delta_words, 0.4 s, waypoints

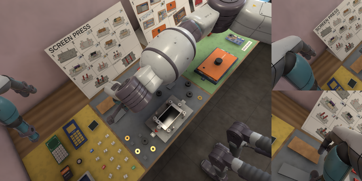R -136 581 262, 0 100 3, -66 -2 75, 31, tips 24 23 138, 24 95 142, 9 54 92. L -314 322 127, 0 100 0, 43 0 -90, 119, tips 21 14 152, 30 -130 154, 6 -130 154. Camera 648, -9 88 47, 99 10 0

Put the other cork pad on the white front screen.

R left 66 down 28 away 19 tipnear 2 open 3t500498500i500501498m500500501 L right 0 tipaway 0t500500500i500500500m500500500
